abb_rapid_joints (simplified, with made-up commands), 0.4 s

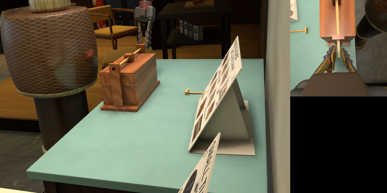R joints -57 37 23 106 153 -33 -15, 315 304 967, 5 -38 -92, -99 -13 0, 20. Torso joints 437. Base. Camera 1029 -1159 1313, -42 84 -35, 90 42 -9
MoveAbsJ [-56.6,37.4,23.2,106.2,152.8,-33.3,-15.3], v10, fine, tool0;
g_MoveTo 20.1;
Set_torso [436.9];
Set_base [0.0,0.0,0.0];

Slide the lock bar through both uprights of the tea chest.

MoveAbsJ [-60.0,40.3,21.4,102.3,156.9,-36.3,-16.1], v150, fine, tool0;
Set_base [-0.1,0.0,0.0];
